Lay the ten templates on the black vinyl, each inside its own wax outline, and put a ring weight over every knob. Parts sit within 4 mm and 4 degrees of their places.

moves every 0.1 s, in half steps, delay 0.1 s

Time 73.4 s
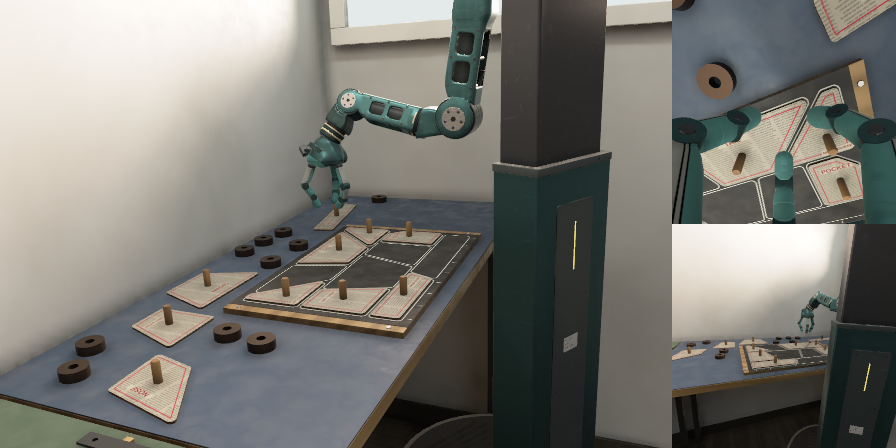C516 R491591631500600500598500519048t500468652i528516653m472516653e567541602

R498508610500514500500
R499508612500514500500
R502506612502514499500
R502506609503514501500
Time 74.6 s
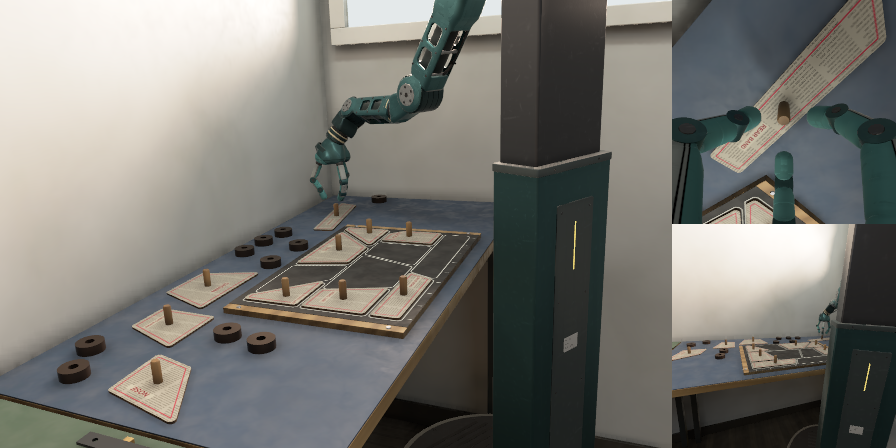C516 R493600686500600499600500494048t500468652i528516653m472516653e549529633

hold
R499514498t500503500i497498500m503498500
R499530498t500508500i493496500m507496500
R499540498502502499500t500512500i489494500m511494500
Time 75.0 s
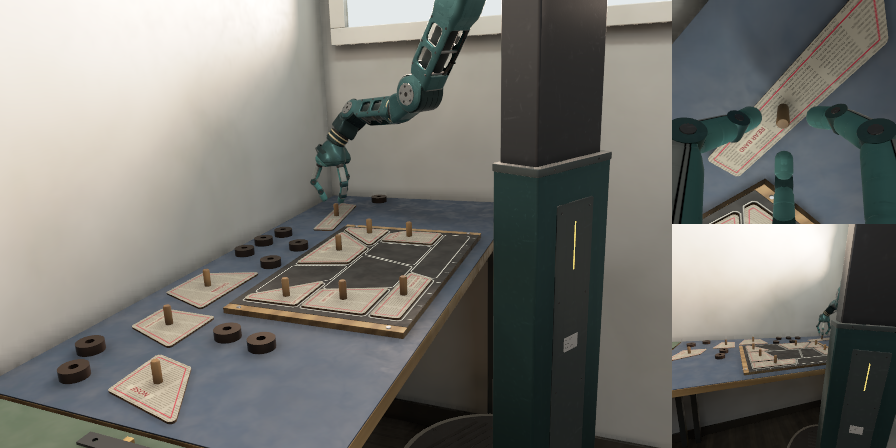C516 R494601687500600500600500494047t500469652i527516653m473516653e549528634

R500540500t500512500i489494500m511494500
R500530500t500512500i489494500m511494500
R500518500t500503499i496498498m504498498
Rt500511495i485492492m515492492
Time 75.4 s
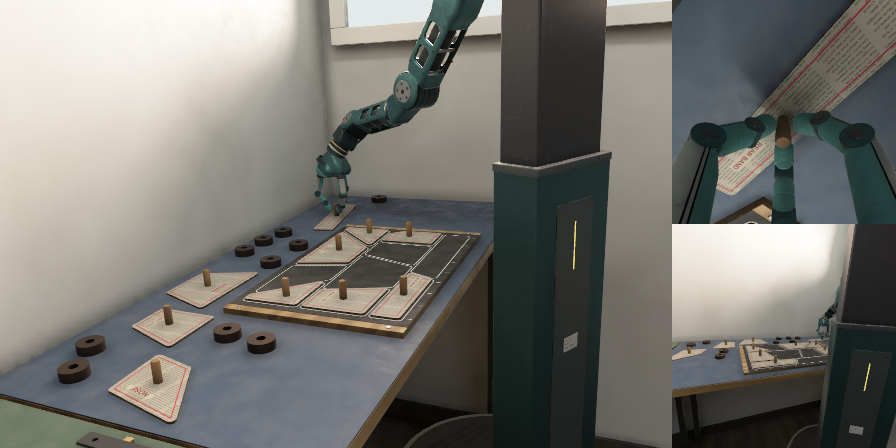C516 R494609686500600500600500493019t500483653i516509653m484509653e548527636

Rt500504500i496498500m504498500
R500496500t500506498i493496497m507496497
R500494500t500514492i483490489m517490489
R500486500t500522486i474485479m527485479
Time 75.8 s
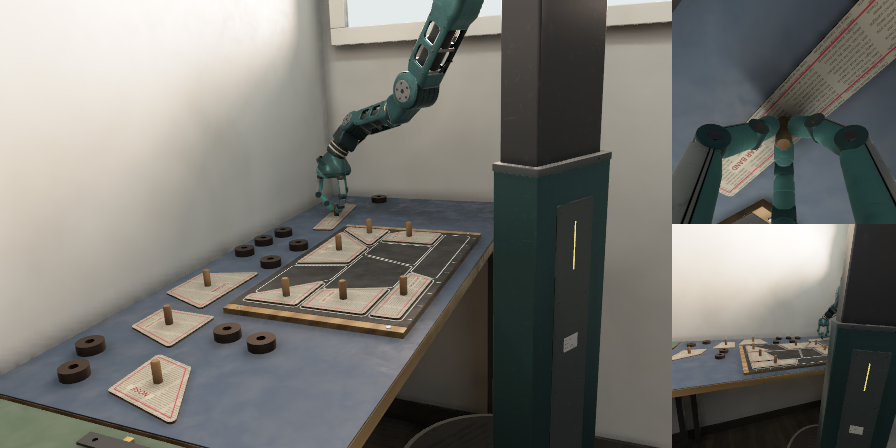C516 R494609686500600501600500493010t500486652i511506652m489507652e547526636

R502474499t500521487
R510454494t500521487i474485480m526485479
R518438487t500523485i473484478m528484477
R521434480i472484477
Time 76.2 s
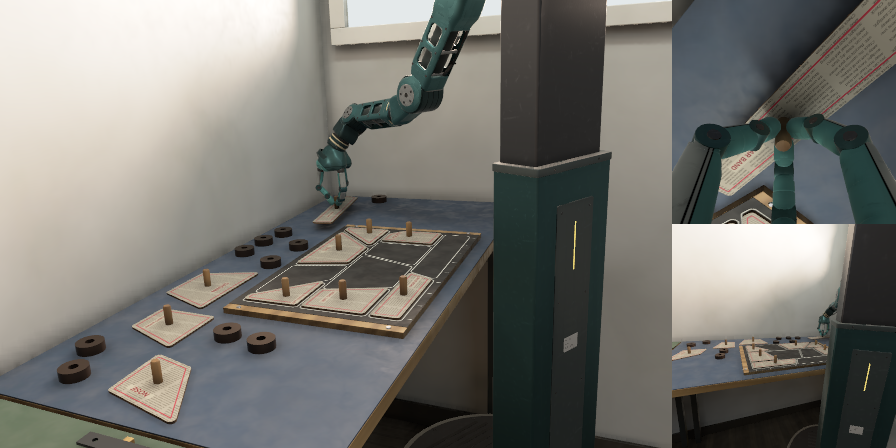C516 R495603686500600501600500493007t500488651i510506650m490506651e549529633

R524442473
R532462464
R537478458500498500500
R532492461
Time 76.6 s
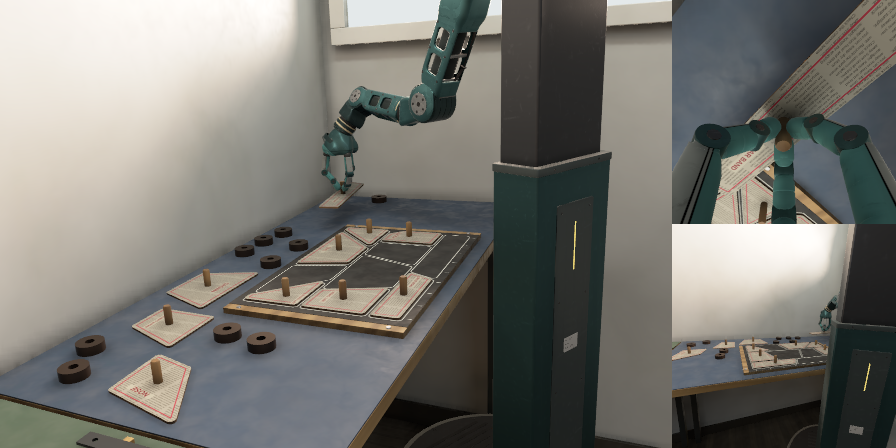C516 R500593679500600501600500493007t500488651i510506650m490506651e556534625

R522496472
R512498485
R504498495
hold
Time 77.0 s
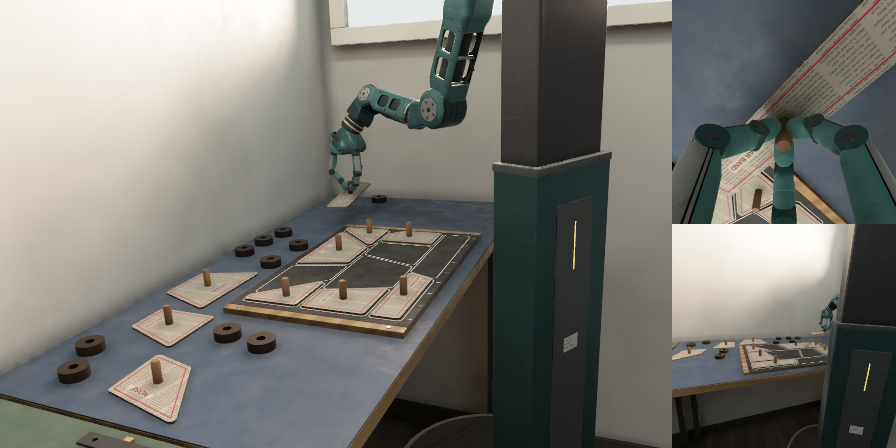C516 R504591674500600501600500494007t500488651i510506650m490506651e560537619

hold
B497500500
R500500500 B490500500
B479500501
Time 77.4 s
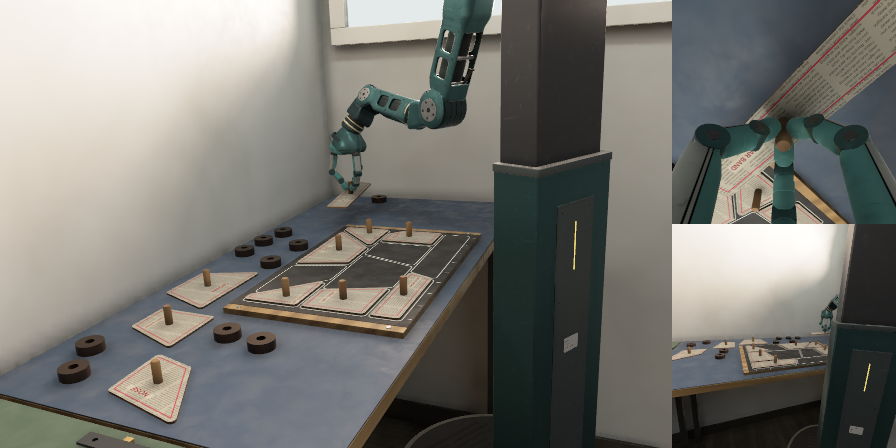C516 R505592675500600501600500493007t500488651i510506650m490506651e561537619

R502498496500500500500 B467500505
B457499510
B448499511
B441498510
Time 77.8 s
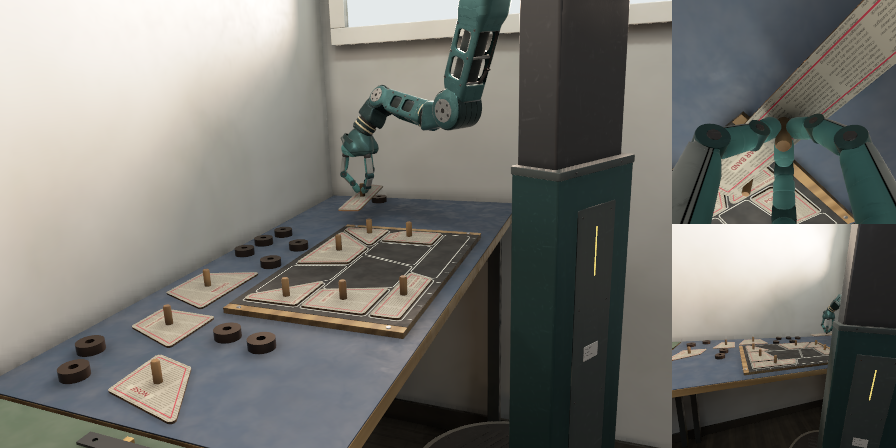C516 R514592664500600500600500492007t500488651i510506650m490506651e568537610

B435498508
B431498507
B429498504
B429498503
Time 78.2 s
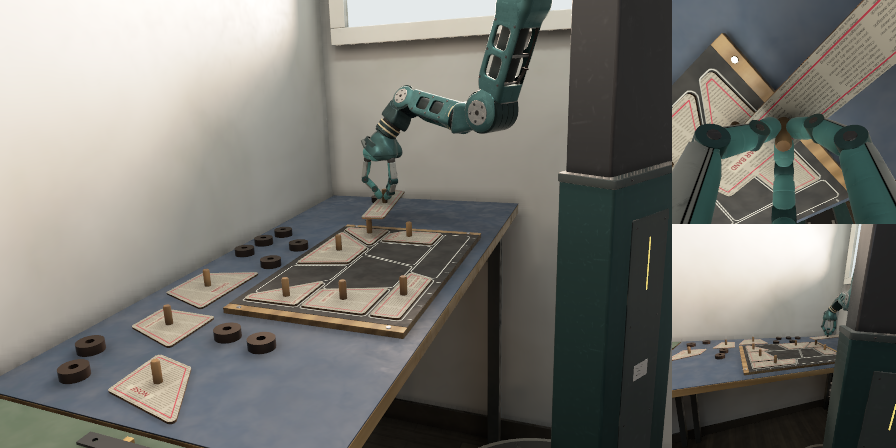C516 R528592641500600500600500494007t500488651i510506650m490506651e582537588

R502498499 B431498502
B434498501
B440498500
B447498498
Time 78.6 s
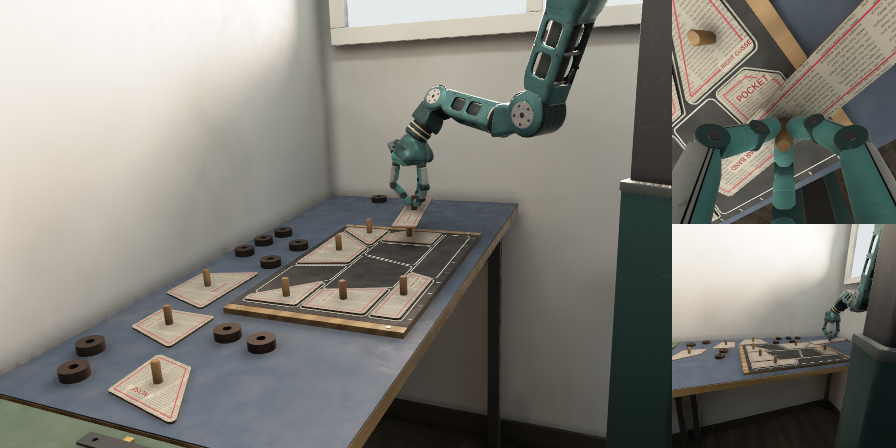C516 R544591617500600501600500494007t500488651i510506650m490506651e598537565

B456498497
B466498496
B477499496
B488499495
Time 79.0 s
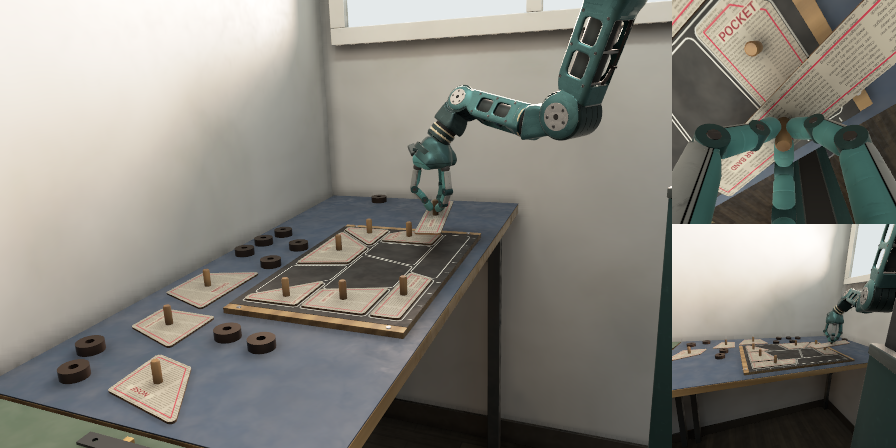C516 R554591602500600501600500495007t500488651i510506650m490506651e609537549

B497499500
B501499511
B501499523
B500499534
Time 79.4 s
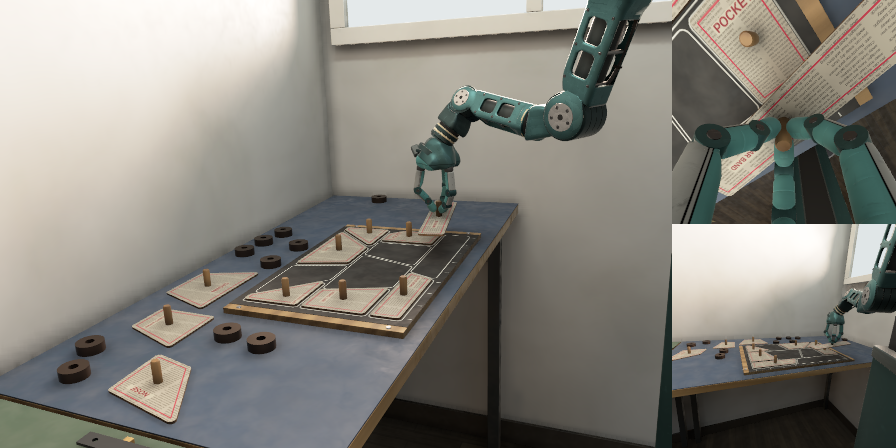C516 R554592601500600501600500495007t500488651i510506650m490506651e611537547

R500498496 B500499543
B500499551
B500499558
R498500501 B500499565
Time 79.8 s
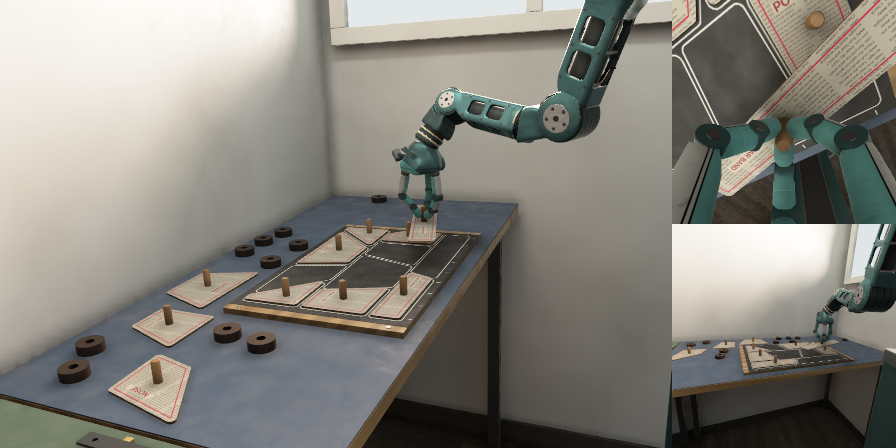C516 R543592589500600501600500508007t500488651i510506650m490506651e607537544

B500499571
R499500498m529484476 B500499577
B500499581
B500499584
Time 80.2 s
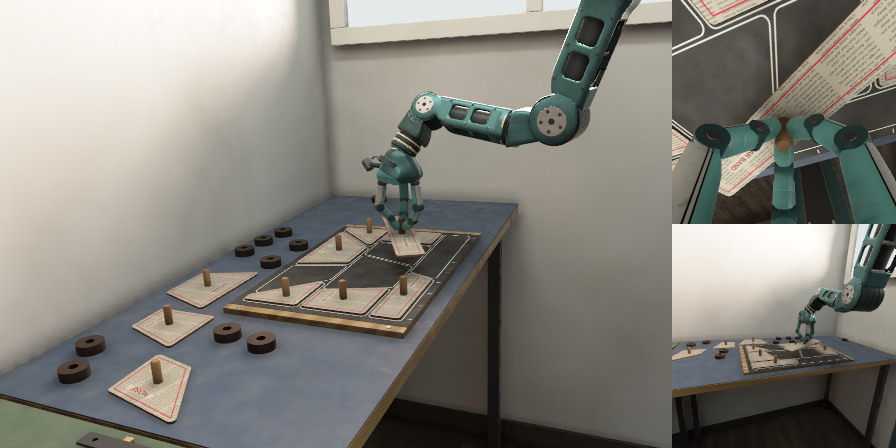C516 R528592568500600500596500528007t500488651i510506650m490506651e600537537

B500499586
B501499586
B501498585
B501498583
